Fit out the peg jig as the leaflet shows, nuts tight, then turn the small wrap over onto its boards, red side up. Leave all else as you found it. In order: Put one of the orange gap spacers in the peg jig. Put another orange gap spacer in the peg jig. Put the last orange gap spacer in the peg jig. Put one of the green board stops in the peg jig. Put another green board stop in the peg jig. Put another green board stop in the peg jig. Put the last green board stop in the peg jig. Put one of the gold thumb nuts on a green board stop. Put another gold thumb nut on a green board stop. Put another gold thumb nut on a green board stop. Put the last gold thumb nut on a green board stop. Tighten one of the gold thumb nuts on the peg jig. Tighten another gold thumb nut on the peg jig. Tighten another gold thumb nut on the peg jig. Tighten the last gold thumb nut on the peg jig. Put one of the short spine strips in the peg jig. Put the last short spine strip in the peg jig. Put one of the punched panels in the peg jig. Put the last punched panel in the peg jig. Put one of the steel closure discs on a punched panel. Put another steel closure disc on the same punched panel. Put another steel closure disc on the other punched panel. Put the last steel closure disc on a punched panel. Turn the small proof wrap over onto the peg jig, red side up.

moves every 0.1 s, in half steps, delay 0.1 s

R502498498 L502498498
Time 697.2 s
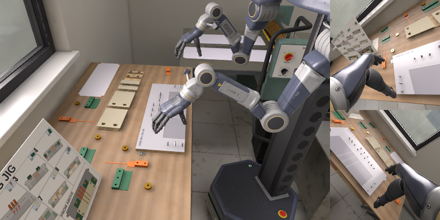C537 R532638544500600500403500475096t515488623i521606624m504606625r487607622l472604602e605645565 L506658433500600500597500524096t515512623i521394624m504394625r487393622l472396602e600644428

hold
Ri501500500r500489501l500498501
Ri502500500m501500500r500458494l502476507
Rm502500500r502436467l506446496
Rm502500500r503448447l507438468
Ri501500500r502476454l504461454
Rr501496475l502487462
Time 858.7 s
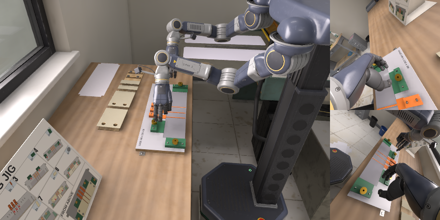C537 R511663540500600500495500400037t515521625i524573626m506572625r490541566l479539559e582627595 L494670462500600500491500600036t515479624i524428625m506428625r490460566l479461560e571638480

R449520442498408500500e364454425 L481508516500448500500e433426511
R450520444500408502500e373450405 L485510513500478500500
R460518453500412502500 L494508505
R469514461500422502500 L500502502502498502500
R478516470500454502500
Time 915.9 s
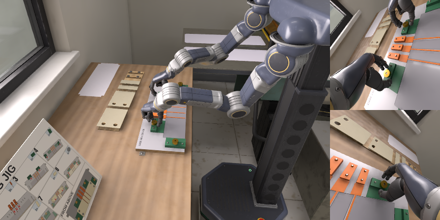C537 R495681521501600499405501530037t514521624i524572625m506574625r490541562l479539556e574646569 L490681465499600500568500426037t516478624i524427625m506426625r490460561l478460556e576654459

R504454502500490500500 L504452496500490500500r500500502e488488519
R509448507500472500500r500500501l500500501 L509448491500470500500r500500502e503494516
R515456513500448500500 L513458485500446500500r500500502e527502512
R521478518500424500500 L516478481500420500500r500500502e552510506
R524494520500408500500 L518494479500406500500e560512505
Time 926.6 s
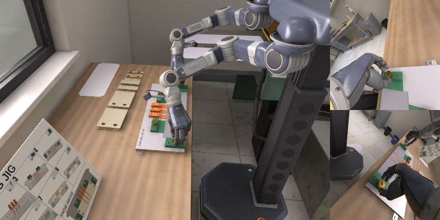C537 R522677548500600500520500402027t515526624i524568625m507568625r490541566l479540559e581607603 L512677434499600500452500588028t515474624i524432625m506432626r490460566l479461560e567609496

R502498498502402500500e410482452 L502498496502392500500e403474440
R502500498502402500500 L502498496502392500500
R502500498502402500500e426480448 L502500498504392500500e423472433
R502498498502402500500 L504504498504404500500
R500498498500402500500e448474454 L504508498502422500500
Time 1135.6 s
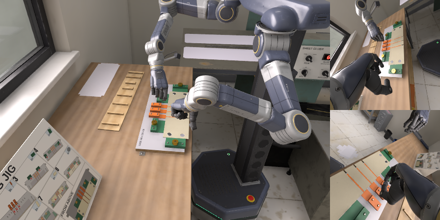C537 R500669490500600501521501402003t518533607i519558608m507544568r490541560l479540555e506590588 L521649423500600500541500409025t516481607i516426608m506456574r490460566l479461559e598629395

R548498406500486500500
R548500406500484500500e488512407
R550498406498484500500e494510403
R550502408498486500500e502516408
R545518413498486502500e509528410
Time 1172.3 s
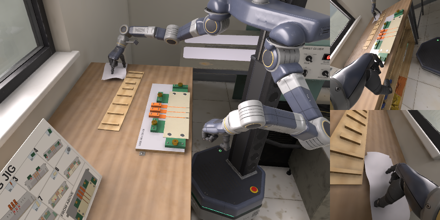C537 R427689603499600499442498419065t515490623i515598625m507544574r490540566l479539559e513634604 L547663412500600500564500423025t517481607i516425608m506456574r490460566l479461559e627644405

R488510475500498500500
R488510475500498500500i500498500
R488510477500498498500t501502501i501498501
R488510481500498498500
R493510487500498500500i501499501
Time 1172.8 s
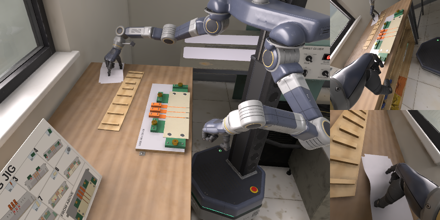C537 R423689597499600498444498417065t515490623i516597626m507544574r490540566l479539559e508632600 L547663412500600500564500423025t517481607i516425608m506456574r490460566l479461559e628644405

R500510496t500502500i500498500
Ri500499500
hold
Rt500503501
hold
hold
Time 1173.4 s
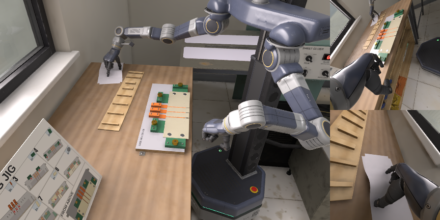C537 R422689596499600498444498417065t516490623i516598626m507544574r490540566l479539559e507631599 L547663412500600500564500423025t517481607i516425608m506456574r490460566l479461559e628644405

Rt500502500
hold
hold
Rt500502500
Rt499506503i499496502
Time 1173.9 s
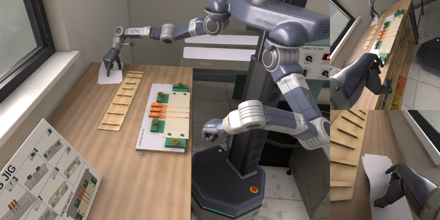C537 R422689596498600498444498417065t516491623i516597626m507544574r490540566l479539559e507631599 L547663412500600500564500423025t517481607i516425608m506456574r490460566l479461559e628644405

R504494500t500515501i499489498
R504476502t500518495i500489495
R505468514498508506500t500512496i500492492e524506530
R510468531493520511500t500506491i501491483
R514480545489530517500t501510486i501490486
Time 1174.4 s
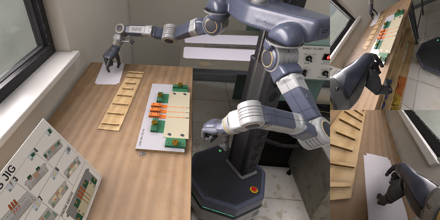C537 R422685598496600498441496420041t516508620i515585620m507544574r490540566l479539559e510632602 L546663412501600500564500423025t517481607i516425608m506456574r490460566l479461559e628644405

R514488553486536523500t500510490i500495495
R515496557486538525500t499505496r500500499l500500499
R513496559484538525500t499502496i500498498r499500500l500501500
R513496559484538523500t500501497i500499496r499500500l500500501
R515496559486540523500r500500501l500500501
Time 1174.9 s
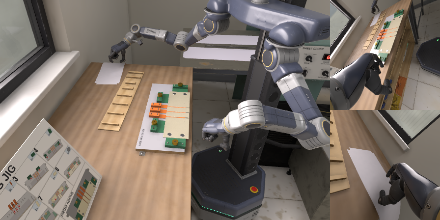C537 R425682613473596489420471447027t516517609i516576609m507544574r490540566l478539559e528646609 L547663412500600500564500423025t517481607i516425608m506456574r490460566l479461559e628644405

R515498557486540525500t501501499i500499500
R515498557486538525500i500499500
R514500551486538523500
R510502545488534521500
R508516531493522513500
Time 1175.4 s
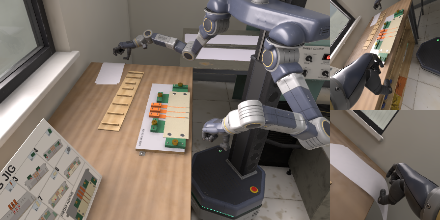C537 R427681629448585492416448484025t517519607i516575608m507544574r490540566l478539560e541658604 L547663412500600500564500423025t517481607i516425608m506456574r490460566l479461559e628644405

R505530514e507508493
R502538502
R502540500
R500540500
R496536502
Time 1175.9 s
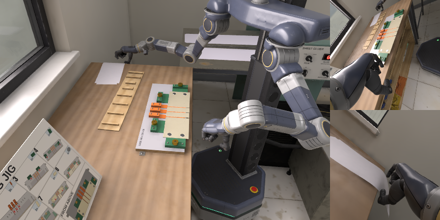C537 R428691632445583493418444490025t517519607i516575608m507544574r490540566l478539560e543662601 L547663412500600500564500423025t517481607i516425608m506456574r490460566l479461559e627644405

R486524499
R478510502
R476500502
R478496502
R486498503
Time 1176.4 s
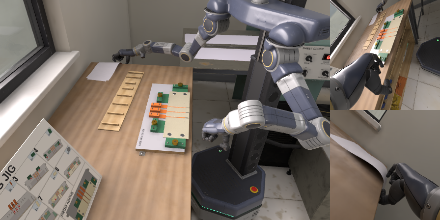C537 R422695632445583493418444490025t517519607i516575608m507544574r490540566l478539560e537659601 L547663412500600500564500423025t517481607i516425608m506456574r490460566l479461559e628644405

hold
hold
hold
hold
hold
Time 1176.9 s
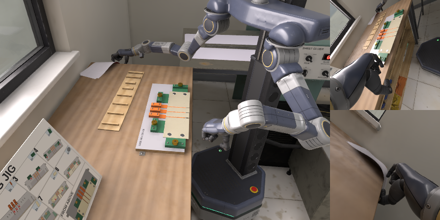C537 R421695633445583493418444490025t517519607i516575608m507544574r490540566l478539560e535658601 L547663412500600500564500423025t517481607i516425608m506456574r490460566l479461559e628644405

hold
hold
hold
R502498498502498502500
R502496498502492506500
R502498496503488508500
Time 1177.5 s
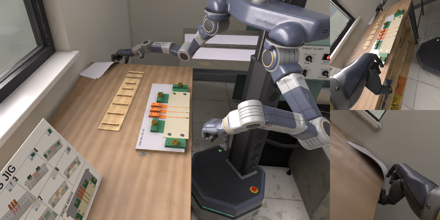C537 R421695633444583493418444489025t517519607i516575608m507544574r490540566l478539560e535658601 L547663412500600500564500423025t517481607i516425608m506456574r490460566l479461559e628644405

R502498496505484508500
R504498494505482508500
R504496494505482508500
R504498494508482503500
R502498496512482499500
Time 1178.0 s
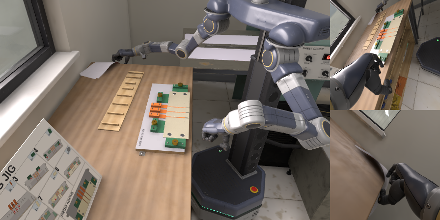C537 R421695631439579488425438475025t517519607i516575608m507544574r490540566l478539560e531654602 L547663412500600500564500423025t517481607i516425608m506456574r490460566l479461559e628644405

R502498496512480497500
R502500494512482495500
R500500496513490491500
R500502496513498485500
R500500498513504485500
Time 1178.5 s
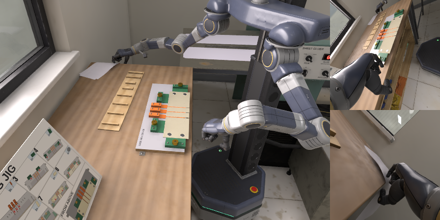C537 R421695630444582489428446457025t517519607i516575608m507544574r490540566l478539560e525648606 L547663412500600500564500423025t517481607i516425608m506456574r490460566l479461559e628644405

R500502498513504487500
R500502498511502489500
R500502498507502493500
hold
R502504498502500498500i500500501
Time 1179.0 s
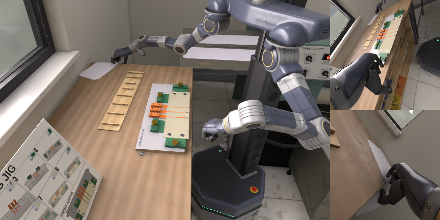C537 R421696630454589499422459454025t517519607i516575607m507544574r490540566l478539560e528649606 L547663412500600500564500423025t517481607i516425608m506456574r490460566l479461559e628644405

hold
hold
R502504498500500494500i500499501
R504502498501500490500
R508500499499500484500e497482514
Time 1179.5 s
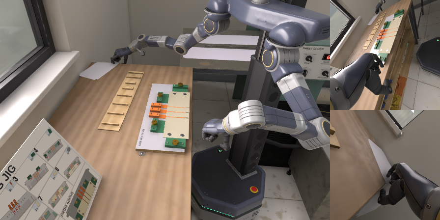C537 R422695630457590500420462454025t516519607i516575607m507544574r490540566l478539560e528649606 L547663412500600500564500423025t517481607i516425608m506456574r490460566l479461559e627644405

R510500499500500478500i500499501
R510500499500502474500
R512498497500502474500
R512498497502500474500i500497501
R510498499502500476500i501497500
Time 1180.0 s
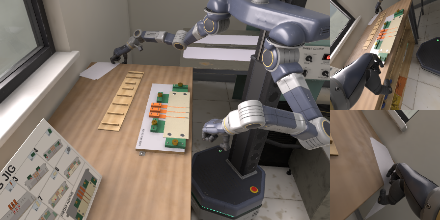C537 R424694630474597500414477455026t517519607i516576608m507544574r490540566l478539560e526643610 L547663412500600500564500423025t517481607i516425608m506456574r490460566l479461559e628644405

R508500499501500482500
R508502499501500488500
Ri500498500
R504504498498500496500
hold
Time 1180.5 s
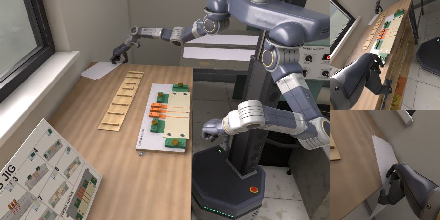C537 R426694630488599502412490455025t517519607i517574608m507544574r490540566l478539560e522638610 L547663412500600500564500423025t517481607i516425608m506456574r490460566l479461559e628644405

R504502500
R504502500500500500500
Ri500500501
hold
hold
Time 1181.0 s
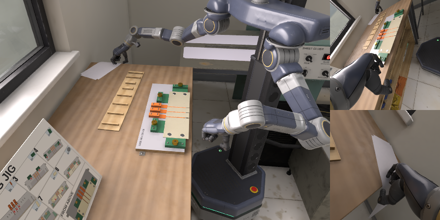C537 R426694630488599501411490455025t517519607i517573607m507544574r490540566l478539560e522638610 L547663412500600500564500423025t517481607i516425608m506456574r490460566l479461559e628644405

Ri500501500
hold
R504502498500502496500
R506502498501506492500
R506500497499510488500i500501501
R508498495499512482500
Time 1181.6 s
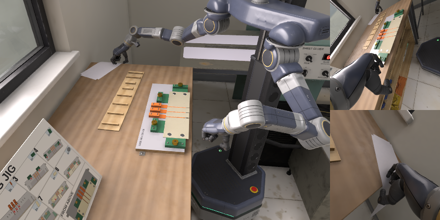C537 R426694630491600502410493457025t517519607i516574607m507544574r490540566l478539560e522638611 L547663412500600500564500423025t517481607i516425608m506456574r490460566l479461559e628644405

R509498491499510484500
R507500489499508488500
R506502480499504492500
R506502470500498496500
R505502466
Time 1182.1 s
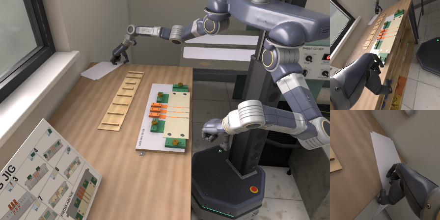C537 R428693627503600501407503464025t517519607i516574607m507544574r490540566l478539560e521637611 L547663412500600500564500423025t517481607i516425608m506456574r490460566l479461559e628644405

R505502466500496500500
R505502464
R505502464e510510501
R505502464e508508503
R503502464
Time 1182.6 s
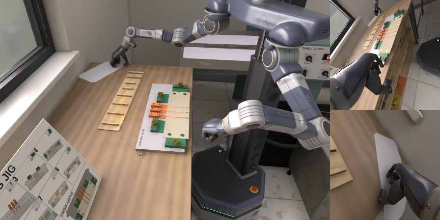C537 R428693617503600502407504462025t517519607i517574607m507544574r490540566l478539560e524641610 L547663412500600500564500423025t517481607i516425608m506456574r490460566l479461559e628644405

R503502466i499501502
R502502470
R504502480
R503504490
R502504496i500502501
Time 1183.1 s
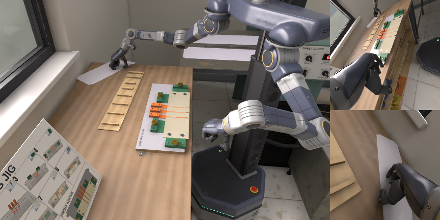C537 R429693610503600502407504462025t517519607i516574608m507544574r490540566l478539560e526643610 L547663412500600500564500423025t517481607i516425608m506456574r490460566l479461559e628644405

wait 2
Ri500502500
R502500498i499502500
R502490498
R502476500
R502470500
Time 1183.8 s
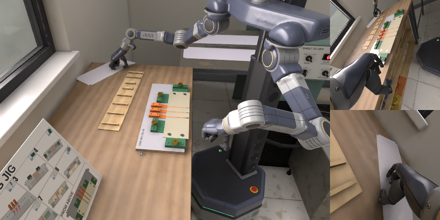C537 R429692609504600502408504462026t517519607i516576608m507544574r490540566l478539560e526643610 L547663412500600500564500423025t517481607i516425608m506456574r490460566l479461559e628644405

R502476500i500499500
R502486500
hold
hold
R500486500i500502500
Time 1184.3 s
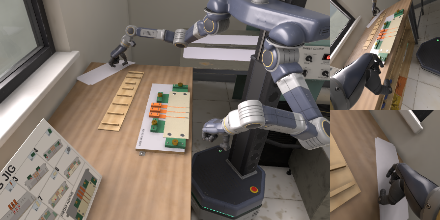C537 R429688609504600502408504462026t517519607i516575608m507544574r490540566l478539560e526642611 L547663412500600500564500423025t517481607i516425608m506456574r490460566l479461559e628644405

R498478500500502500500t499492507i499510509
R496482500500510500500t499487514i499514517
R496492500500518500500t498477517i499524515
R492496499500524502500t498477510i500518507
R488496499500528502500t502483502
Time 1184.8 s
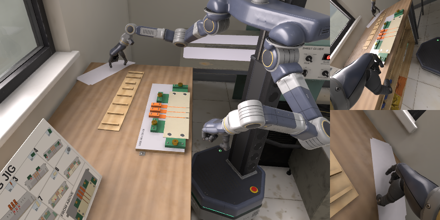C537 R427684609504600501404504471055t515501624i515598625m507544574r490540566l478539560e526641611 L547663412500600500564500423025t517481607i516425608m506456574r490460566l479461559e628644405

R488498499500530502500t500491498i500505498
R488498497502530502500i500503499e498498500
R488496497502530502500
R488494499500530502500
R488498499500530500500
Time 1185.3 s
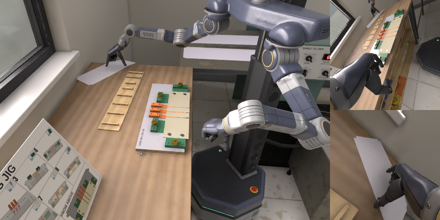C537 R423684609502600501400502500072t515487623i515605624m507544574r490540566l478539560e526642611 L547663412500600500564500423025t517481607i516425608m506456574r490460566l479461559e628644405

R488498499502528500500
R488496499502528502500
R488496499500530502500
R488496499500530502500
R488496499502530502500
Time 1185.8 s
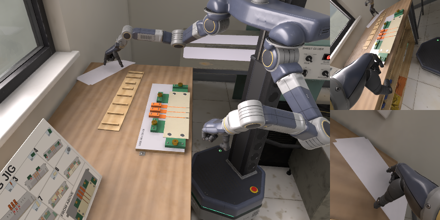C537 R419684608502600500404501528072t515487623i515605624m507544574r490540566l478539560e522642608 L547663412500600500564500423025t517481607i516425608m506456574r490460566l479461559e628644405

R488498499502530502500
R488498499500530502500
R488496499500530500500e475484486
R488496499500530500500
R488496499502528502500
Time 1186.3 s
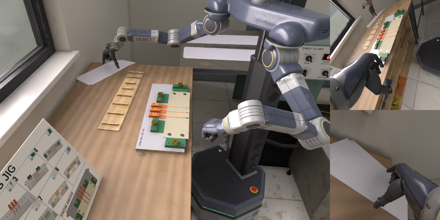C537 R415683608500600500416500555072t515487623i515605624m507544574r490540566l478539560e516639604 L547663412500600500564500423025t517481607i516425608m506456574r490460566l479461559e628644405

R488498497502528502500
R488496499500530500500
R488496499500530500500
R490498499502528502500
R490496499502526502500
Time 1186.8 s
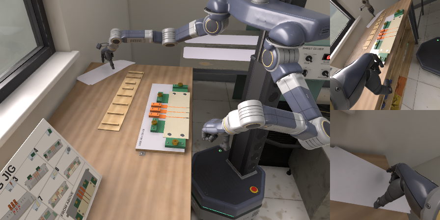C537 R411683608500600501435499576072t515487623i515605624m507544574r490540566l478539560e509636598 L547663412500600500564500423025t517481607i516425608m506456574r490460566l479461559e628644405

R494496500500520500500
R496498500500512500500
hold
hold
R502498500
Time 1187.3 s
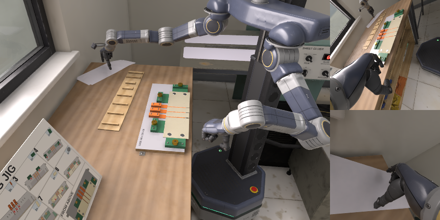C537 R409682608499600501446499584072t515487623i515605624m507544574r490540566l478539560e504632593 L547663412500600500564500423025t517481607i516425608m506456574r490460566l479461559e628644405

R502498500500502500500
hold
hold
R504512500
R506524498
R504526498
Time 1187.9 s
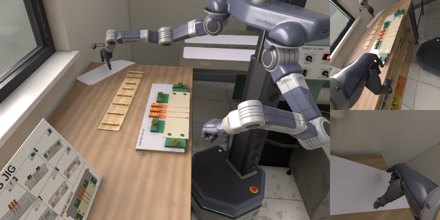C537 R409684608499600501446499584072t515487623i515605624m507544574r490540566l478539560e504633592 L547663412500600500564500423025t517481607i516425608m506456574r490460566l479461559e628644405

R502520498
R502516498
R502514500
R502508502500494500500
R504504502500488500500
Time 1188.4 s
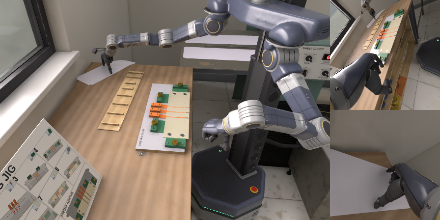C537 R410689607499600501446499584073t515487623i515605624m507544574r490540566l478539560e504634591 L547663412500600500564500423025t517481607i516425608m506456574r490460566l479461559e628644405

R504502504500482502500t500502501
R503502506500478500500
R503502508502474500500e516506523
R501502508502472502500
R503502508500472500500t499503501
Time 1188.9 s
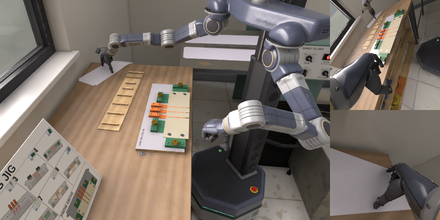C537 R410689608499600501432499573073t516486623i515605624m507544574r490540566l478539560e507636595 L547663412500600500564500423025t517481607i516425608m506456574r490460566l479461559e628644405

R503504508500472500500
R503502508500470500500
R503502508500470500500
R501502508500472502500t498503501
R501502508502472502500
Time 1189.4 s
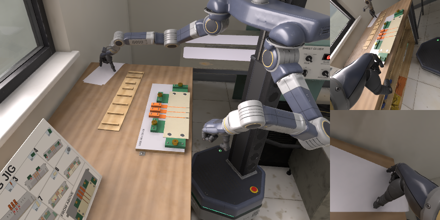C537 R410689610499600500415499552072t516487623i515606624m507544574r490540566l478539560e512638600 L547663412500600500564500423025t517481607i516425608m506456574r490460566l479461559e628644405

R503502510502472502500
R503504508500472500500
R503504510500470500500
R503502510500470502500
R503502508500474502500
